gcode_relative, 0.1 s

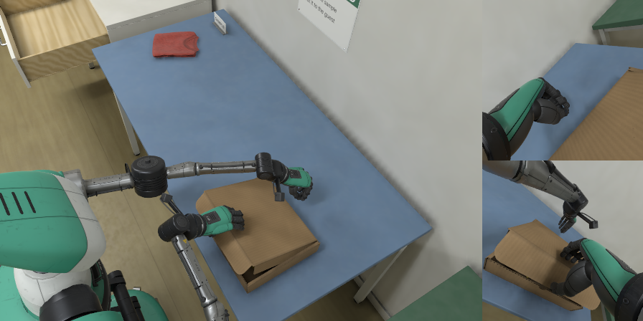R 484 -13 156, 24 1 -97, 97 3 24, 60, tips 15 9 124, 21 84 125, 4 84 125, -13 85 122, -27 87 109. L 774 -8 84, 12 -8 -99, -94 30 -14, 0, tips 15 -41 124, 21 -51 126, 4 -49 125, -12 -51 121, -28 -53 109. Base. Camera 245 -504 1194, 31 52 -80, 87 -50 1

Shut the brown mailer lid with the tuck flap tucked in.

T1 G91 G1 X0.0 Y0.0 Z0.0 A0.0 B0.0 C0.0 S60.1
T2 G91 G1 X-1.8 Y-1.6 Z-5.1
